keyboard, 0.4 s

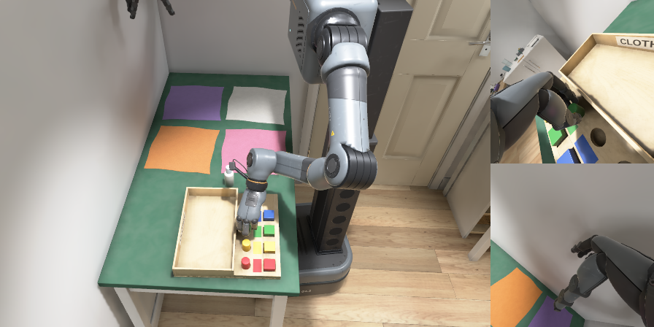R -288 524 1154, 0 100 0, -100 0 -10, 96, tips 17 -13 122, 29 106 123, 6 107 125, -18 107 121. L 3 997 690, 2 100 0, 27 -1 96, 19, tips 16 -27 124, 25 -62 125, 6 -63 124, -13 -42 58. Base. Camera 1051, 0 72 69, 100 0 0

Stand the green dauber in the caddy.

L> w1 z5 thumb -1 7 1 index 0 -5 1 middle 0 -5 1
